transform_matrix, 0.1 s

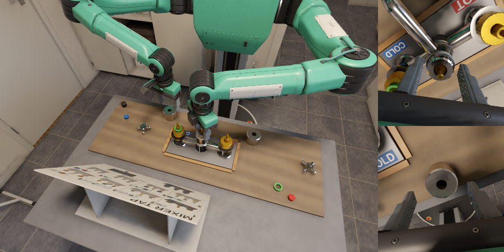R 465 -176 89, 1 0 -100, -25 -97 0, 75. L 582 -1 125, 0 0 -100, 69 72 0, 50. Base. Camera 993 107 730, -56 -21 -80, -30 95 -4
right matrix: 0.967 -0.254 0.005 0.465 -0.254 -0.967 0.001 -0.176 0.005 -0.002 -1.000 0.089; gripper: 0.075
left matrix: -0.722 0.692 -0.002 0.582 0.692 0.722 0.004 -0.001 0.005 0.001 -1.000 0.125; gripper: 0.050
base: 0.000 0.000 0.000

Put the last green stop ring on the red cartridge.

right matrix: 0.967 -0.254 0.005 0.465 -0.254 -0.967 0.000 -0.176 0.005 -0.001 -1.000 0.088
left matrix: -0.723 0.691 -0.003 0.583 0.691 0.723 0.004 0.000 0.005 0.001 -1.000 0.137
